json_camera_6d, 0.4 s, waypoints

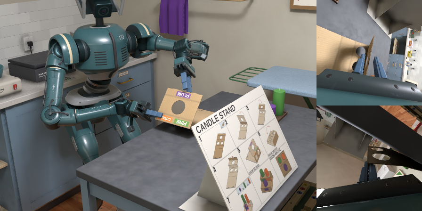R 9 41 1619, 80 16 -58, 49 38 79, 1. L 117 -68 1607, 7 88 -47, -48 -38 -79, 26. Camera 1498, -3 -94 -35
{"right": {"position": [0.009, 0.041, 1.619], "rotation": [-0.349, 0.910, -0.226, 0.486, 0.382, 0.786], "gripper": 0.001}, "left": {"position": [0.117, -0.068, 1.607], "rotation": [0.873, -0.279, -0.399, -0.482, -0.380, -0.789], "gripper": 0.026}}

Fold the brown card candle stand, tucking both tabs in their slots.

{"right": {"position": [0.009, 0.041, 1.619], "rotation": [-0.350, 0.909, -0.228, 0.486, 0.384, 0.785], "gripper": 0.000}, "left": {"position": [0.109, -0.047, 1.602], "rotation": [0.873, -0.281, -0.399, -0.482, -0.380, -0.789], "gripper": 0.026}}
